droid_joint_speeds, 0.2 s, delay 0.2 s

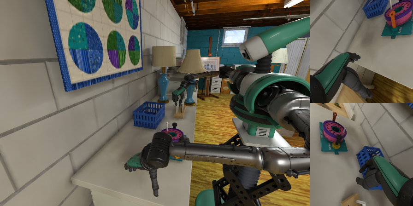R joints 114 82 -117 118 99 -47 -13, 434 -253 166, 1 1 -100, 70 71 1, 8, tips 15 30 124, 15 63 126, 7 43 74, -10 40 66, -21 40 59. L joints 30 90 -36 92 116 -54 -48, 445 455 136, 0 1 -100, -77 63 0, 96, tips 15 17 120, 21 -111 122, 4 -112 123, -12 -112 118, -28 -109 99. Torso joints 356. Base. Camera 303 800 548, 28 -90 -34, -96 -29 -1

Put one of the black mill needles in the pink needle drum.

[-0.12, 0.46, 0.14, 0.09, -0.85, -0.24, 1.16, 0.92, 0.000, 0.000, 0.000, 0.000, 0.000, 0.000, 0.000, 0.000, 0.000, 0.000, 0.000, 0.000, 0.000, 0.000, 0.000, 0.00, 0.00, 0.00, 0.00, 0.00, 0.00, 0.00, 0.00, 0.000, 0.000, 0.000, 0.000, 0.000, 0.000, 0.000, 0.000, 0.000, 0.000, 0.000, 0.000, 0.000, 0.000, 0.000, 0.000, 0.000, 0.000, 0.00]
